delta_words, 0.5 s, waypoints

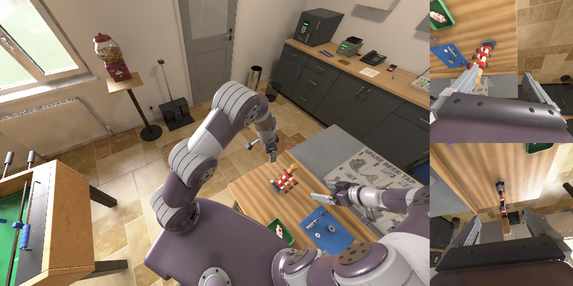R 473 651 223, -25 87 43, -87 0 -50, 94. L 268 622 411, 34 94 5, -17 0 99, 94. Base. Camera 956, 0 80 60, 100 0 0

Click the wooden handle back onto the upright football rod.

done
